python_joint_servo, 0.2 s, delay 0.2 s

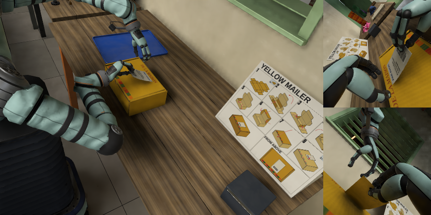R joints 53 33 -76 115 -14 -103 123, 512 -24 141, 85 8 -52, 51 5 86, 0, tips 13 33 104, 17 42 105, 4 42 105. L joints 87 45 -73 80 119 -54 -18, 587 32 157, 10 -7 -99, -24 97 -9, 38, tips 13 -14 104, 18 -65 106, 3 -64 105. Torso joints 219. Base. Camera 144 -775 776, 42 57 -70, 86 -49 12
right.servo_j([0.933, 0.570, -1.321, 2.007, -0.251, -1.801, 2.154])
right.gripper.move(0.000)
right.move_thumb(0.013, 0.033, 0.104)
right.move_index(0.017, 0.042, 0.105)
right.move_middle(0.004, 0.042, 0.105)
left.servo_j([1.512, 0.787, -1.278, 1.389, 2.084, -0.936, -0.322])
left.gripper.move(0.038)
left.move_thumb(0.013, -0.014, 0.104)
left.move_index(0.018, -0.065, 0.106)
left.move_middle(0.003, -0.064, 0.105)
torso.move(0.219)
base.move(0.000, 0.000, 0.000)

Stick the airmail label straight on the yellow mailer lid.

right.servo_j([0.886, 0.552, -1.386, 1.951, -0.326, -1.808, 2.229])
right.move_thumb(0.014, 0.040, 0.102)
right.move_index(0.017, 0.038, 0.103)
right.move_middle(0.004, 0.039, 0.103)
left.servo_j([1.531, 0.684, -1.263, 1.258, 2.154, -1.078, -0.491])
left.move_index(0.017, -0.065, 0.106)
left.move_middle(0.004, -0.065, 0.105)
